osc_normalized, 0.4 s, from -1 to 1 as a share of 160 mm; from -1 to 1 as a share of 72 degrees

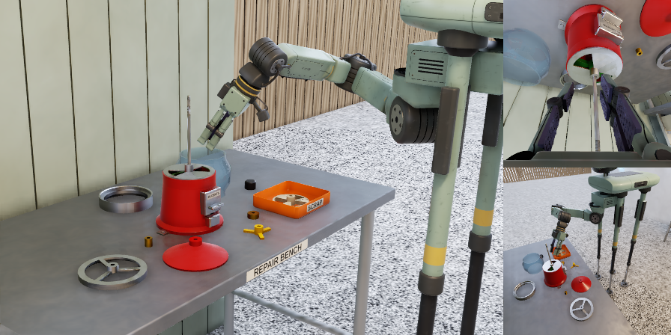R 675 192 224, 51 22 -83, -40 91 0, 41. Base. Camera -368 1381 645, 58 -76 -30, -79 -62 2

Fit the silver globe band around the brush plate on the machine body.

[0.307, -0.293, -0.080, -0.037, 0.126, -0.176, 0.56, 0.000, 0.000, 0.000]
